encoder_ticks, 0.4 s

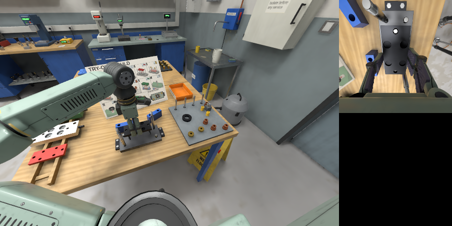R joints -66 108 73 121 66 95 31, 606 7 97, 0 0 -100, -100 0 0, 58. Torso joints 618. Base. Camera 235 -28 494, 69 -24 -68, -33 -94 0
1294,3277,2873,3429,2794,3124,2402,58,618,0,0,2048

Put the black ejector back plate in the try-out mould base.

1294,3255,2910,3452,2830,3098,2395,48,618,0,0,2048
